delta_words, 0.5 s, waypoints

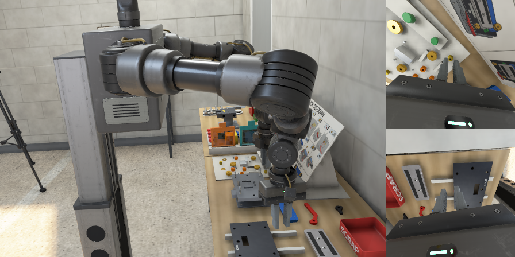R 201 542 792, 0 100 0, -98 0 -19, 19. L 257 594 1277, 0 100 0, 51 0 -86, 13. Base. Camera 637, -2 32 95, 100 6 0

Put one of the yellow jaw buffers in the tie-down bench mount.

R right 0 L left 1 down 27 near 1 tipaway 0 open 8 B500500500
